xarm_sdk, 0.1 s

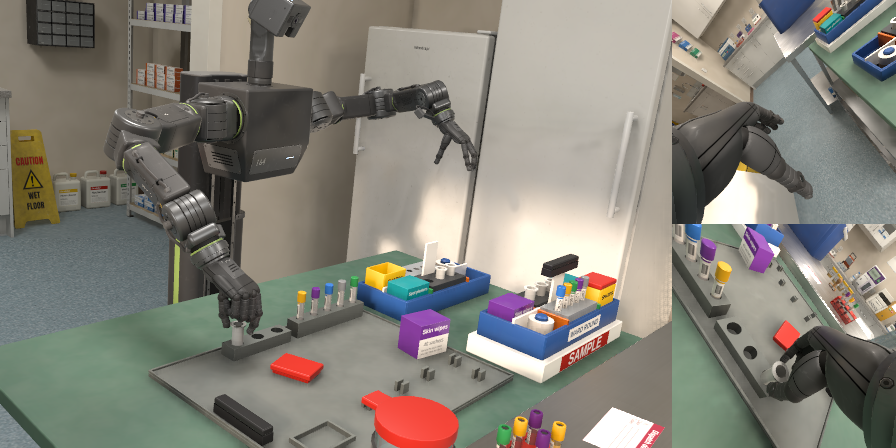R 524 -574 64, 0 0 -100, 98 19 0, 19, tips 13 17 104, 13 62 105, 5 36 62, -8 33 56, -18 33 50. L 456 358 230, 0 0 -100, -100 0 0, 81, tips 13 10 103, 18 -89 104, 3 -90 105, -11 -90 102, -24 -88 86. Base. Camera 1240 -1399 552, -53 81 -27, 82 57 9
right.set_servo_cartesian([523.7, -573.5, 63.5, -179.9, 0.0, 101.2])
right.set_gripper_position(202)
right.move_thumb(12.8, 17.2, 104.4)
right.move_index(12.9, 61.5, 105.2)
right.move_middle(5.4, 36.4, 62.0)
right.move_ring(-8.1, 33.5, 55.7)
right.move_little(-17.8, 32.7, 49.9)
left.set_servo_cartesian([456.2, 357.7, 229.7, 179.9, 0.0, -90.0])
left.set_gripper_position(850)
left.move_thumb(12.6, 10.4, 103.3)
left.move_index(17.7, -89.1, 104.2)
left.move_middle(3.4, -89.6, 105.2)
left.move_ring(-10.5, -90.1, 102.1)
left.move_little(-23.7, -87.9, 85.7)
base.move(0.0, 0.0, 0.0)

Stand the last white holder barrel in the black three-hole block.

right.set_servo_cartesian([523.6, -573.3, 58.2, -179.9, 0.0, 101.2])
right.set_gripper_position(146)
right.move_thumb(12.8, 21.2, 104.4)
right.move_index(12.9, 58.1, 105.2)
right.move_middle(5.4, 36.4, 61.7)
right.move_ring(-8.1, 33.5, 55.8)
right.move_little(-17.4, 32.9, 49.7)
left.set_servo_cartesian([456.1, 357.9, 229.7, 179.9, -0.1, -90.0])
